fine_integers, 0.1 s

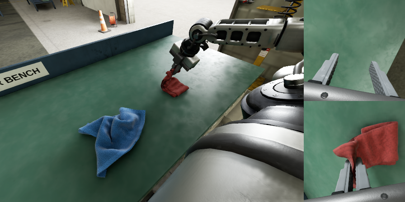R 411 -484 317, 41 -1 -91, -91 1 -41, 7. L 372 273 431, 0 0 -100, -100 -1 0, 59. Base. Head -43 46. Camera 99 -55 655, 51 -48 -72, -68 -73 0
41093,-48378,31688,-19823,19989,-4324,691,37226,27271,43052,-22362,22064,54,5875,0,0,0,-7513,7992

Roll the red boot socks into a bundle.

40008,-48347,31173,-19365,19540,-4942,407,37220,27270,43056,-22359,22062,52,5875,3,0,0,-7506,7994
